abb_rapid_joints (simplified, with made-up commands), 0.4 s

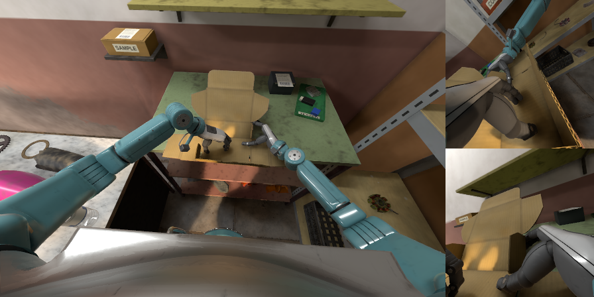R joints 24 24 -35 81 99 -12 -12, 558 -73 822, 24 86 -45, 95 -12 27, 81, tips 22 -1 124, 21 95 126, 4 95 125. L joints 46 26 -51 95 62 -67 -27, 468 54 823, 0 0 -100, -28 96 0, 59, tips 18 -10 124, 21 -84 126, 4 -84 126. Torso joints 297. Base. Head 4 57. Camera 139 5 1339, 54 4 -84, 7 -100 0
T_ROB_R: MoveAbsJ [23.6,23.9,-35.0,81.2,99.1,-11.7,-12.1], v10, fine, tool0;
T_ROB_R: g_MoveTo 81.0;
T_ROB_R: Set_thumb [21.6,-1.0,124.0];
T_ROB_R: Set_index [21.4,95.5,126.0];
T_ROB_R: Set_middle [3.8,94.6,124.8];
T_ROB_L: MoveAbsJ [46.1,26.0,-51.5,95.1,61.5,-67.1,-27.1], v10, fine, tool0;
T_ROB_L: g_MoveTo 58.8;
T_ROB_L: Set_thumb [17.6,-10.1,124.3];
T_ROB_L: Set_index [21.3,-83.8,125.6];
T_ROB_L: Set_middle [4.1,-83.8,125.8];
Set_torso [297.1];
Set_base [0.0,0.0,0.0];
Set_head [4.0,57.2];

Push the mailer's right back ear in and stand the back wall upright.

T_ROB_R: MoveAbsJ [22.2,21.8,-32.7,79.9,100.4,-12.7,-17.8], v30, fine, tool0;
T_ROB_R: g_MoveTo 78.6;
T_ROB_R: Set_thumb [-7.5,2.0,121.1];
T_ROB_R: Set_index [21.6,95.4,126.0];
T_ROB_R: Set_middle [3.4,94.0,124.6];
T_ROB_L: MoveAbsJ [49.9,22.6,-51.1,82.9,66.7,-66.5,-37.8], v150, fine, tool0;
T_ROB_L: g_MoveTo 58.6;
T_ROB_L: Set_thumb [15.6,-10.0,124.3];
T_ROB_L: Set_index [21.3,-83.8,125.7];
T_ROB_L: Set_middle [4.9,-83.5,125.9];
Set_base [0.1,-0.1,0.0];
